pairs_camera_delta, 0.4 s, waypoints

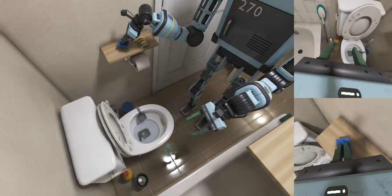R -141 -339 855, -64 33 69, 8 -87 49, 7. L 202 124 642, -74 49 46, -25 -83 49, 60. Base. Camera 1505, -1 -50 -87

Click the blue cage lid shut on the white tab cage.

R: position x=+29 y=-13 z=-17 rotation rx=+0.2 ry=+8.8 rz=+15.2 grip=-7 | L: position x=+0 y=+0 z=+0 | base forward=+0 left=+0 turn_left=+0.0
